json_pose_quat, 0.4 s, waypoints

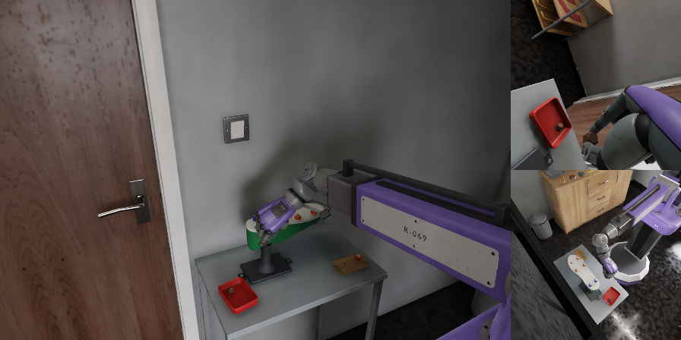R 636 139 193, 42 13 -90, -28 96 1, 0, tips 15 35 122, 16 63 122, 7 33 70, -8 29 65, -17 31 57. Base. Camera -53 488 755, 83 -39 -41, -43 -90 -2
{"arm": {"position": [0.636, 0.139, 0.193], "rotation": [0.221, -0.138, 0.965, 0.037], "gripper": 0.000, "thumb": [0.015, 0.035, 0.122], "index": [0.016, 0.063, 0.122], "middle": [0.007, 0.033, 0.070], "ring": [-0.008, 0.029, 0.065], "little": [-0.017, 0.031, 0.057]}, "base": [0.000, 0.000, 0.000]}

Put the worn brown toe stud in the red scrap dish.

{"arm": {"position": [0.639, 0.232, 0.084], "rotation": [0.319, -0.171, 0.931, 0.056], "thumb": [0.016, 0.050, 0.115], "index": [0.017, 0.050, 0.118], "ring": [-0.008, 0.029, 0.064], "little": [-0.016, 0.031, 0.057]}}
